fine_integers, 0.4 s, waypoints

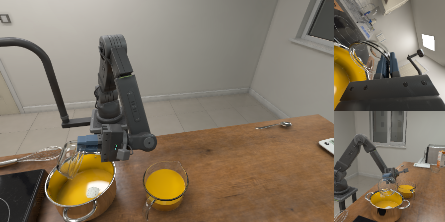R 416 -48 1120, 9 -97 22, -25 20 95, 7. Camera 831 71 1487, -80 22 -56, 24 97 4
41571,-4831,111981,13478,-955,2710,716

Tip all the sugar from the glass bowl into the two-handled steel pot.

41017,-5477,112950,15042,-3024,3034,29
